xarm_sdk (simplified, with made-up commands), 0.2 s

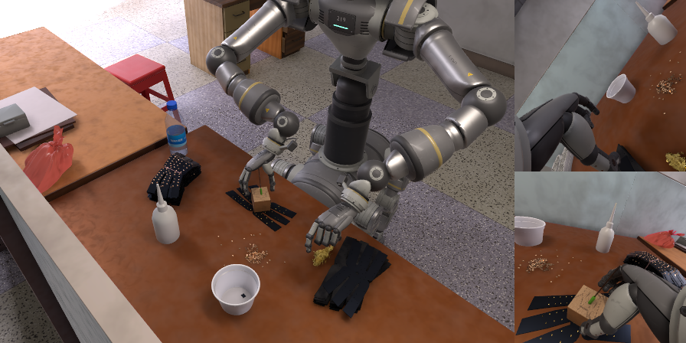R 609 19 836, 28 32 -91, 77 -64 1, 60, tips 13 2 105, 17 75 105, 4 74 106, -10 75 102, -24 75 92. L 725 291 898, 37 6 -93, -88 32 -33, 45, tips 13 0 101, 13 -79 102, 5 -37 62, -8 -34 55, -18 -33 50. Camera 1325 572 1687, -60 -47 -65, -61 79 0
right.set_servo_cartesian([609.3, 19.2, 836.0, 179.7, -25.2, 50.5])
right.set_gripper_position(632)
right.move_thumb(12.7, 2.4, 104.5)
right.move_index(17.2, 75.3, 105.4)
right.move_middle(3.6, 74.5, 105.6)
right.move_ring(-9.9, 74.8, 102.4)
right.move_little(-24.0, 75.1, 91.7)
left.set_servo_cartesian([725.0, 290.9, 898.4, -160.2, 10.0, -106.6])
left.set_gripper_position(477)
left.move_thumb(12.7, 0.2, 101.0)
left.move_index(13.0, -78.6, 102.2)
left.move_middle(4.9, -36.7, 61.9)
left.move_ring(-7.9, -33.6, 54.9)
left.move_little(-17.9, -33.0, 49.6)

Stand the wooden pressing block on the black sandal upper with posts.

right.set_servo_cartesian([598.3, 5.7, 874.0, 179.7, -25.1, 50.5])
right.set_gripper_position(770)
right.move_thumb(12.7, -3.9, 104.5)
right.move_index(17.2, 81.9, 105.4)
right.move_middle(3.6, 82.2, 105.5)
right.move_ring(-9.9, 81.8, 102.3)
right.move_little(-23.9, 82.2, 88.4)
left.set_servo_cartesian([724.8, 290.7, 898.0, -160.2, 10.0, -106.6])
left.set_gripper_position(478)
left.move_thumb(12.7, -0.2, 100.8)
left.move_index(13.1, -78.5, 102.2)
left.move_middle(4.9, -36.7, 61.7)
left.move_ring(-8.0, -33.6, 54.7)
left.move_little(-17.8, -33.0, 49.6)
